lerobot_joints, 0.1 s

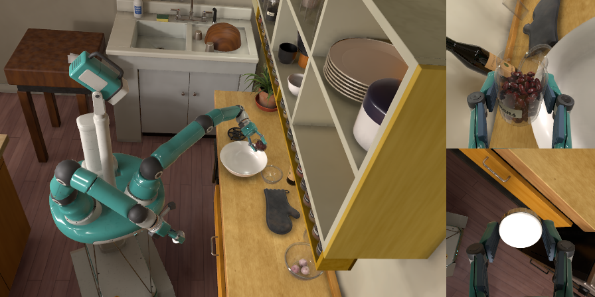R joints -37 33 98 18 32 -89, 456 163 186, 15 61 -78, 91 23 35, 54. L joints 111 47 45 75 99 15, 82 782 148, 95 9 -30, -17 -66 -73, 53. Torso joints 533. Camera 1314 -213 1585, -61 39 -69, 45 89 10
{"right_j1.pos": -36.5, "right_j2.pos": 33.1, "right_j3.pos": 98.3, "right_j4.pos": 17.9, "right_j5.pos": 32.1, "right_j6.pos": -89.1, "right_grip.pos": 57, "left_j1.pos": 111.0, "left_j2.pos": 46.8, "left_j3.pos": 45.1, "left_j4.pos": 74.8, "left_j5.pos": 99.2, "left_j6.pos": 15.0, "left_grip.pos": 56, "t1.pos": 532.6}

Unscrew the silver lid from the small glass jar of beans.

{"right_j1.pos": -36.5, "right_j2.pos": 33.1, "right_j3.pos": 98.3, "right_j4.pos": 17.8, "right_j5.pos": 32.1, "right_j6.pos": -89.1, "right_grip.pos": 47, "left_j1.pos": 111.0, "left_j2.pos": 46.7, "left_j3.pos": 45.3, "left_j4.pos": 74.8, "left_j5.pos": 99.1, "left_j6.pos": 14.9, "left_grip.pos": 46, "t1.pos": 532.6}
